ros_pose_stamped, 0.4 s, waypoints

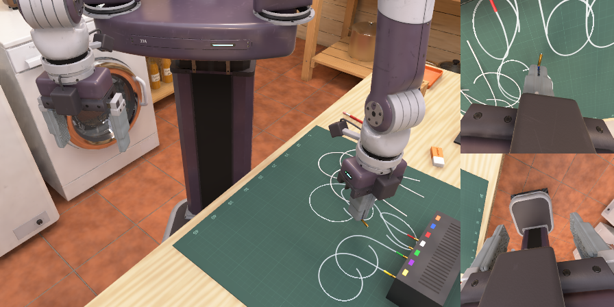R 410 -113 196, 0 0 -100, 0 -100 0, 94. L 389 347 53, -2 -2 -100, 47 -88 1, 2. Camera 874 172 582, -76 -9 -65, -11 99 -1
right_pose: {position: {x: 0.4098, y: -0.1129, z: 0.1963}, orientation: {x: 1.000, y: 0.000, z: -0.001, w: 0.000}}
right_gripper: {position: 0.0940}
left_pose: {position: {x: 0.3886, y: 0.3473, z: 0.0530}, orientation: {x: 0.970, y: 0.241, z: -0.010, w: 0.006}}
left_gripper: {position: 0.0016}

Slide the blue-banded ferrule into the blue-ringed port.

right_pose: {position: {x: 0.4096, y: -0.1125, z: 0.1964}, orientation: {x: 1.000, y: 0.000, z: -0.001, w: 0.000}}
left_pose: {position: {x: 0.3880, y: 0.4207, z: 0.0528}, orientation: {x: 0.904, y: 0.426, z: -0.013, w: 0.006}}
left_gripper: {position: 0.0000}
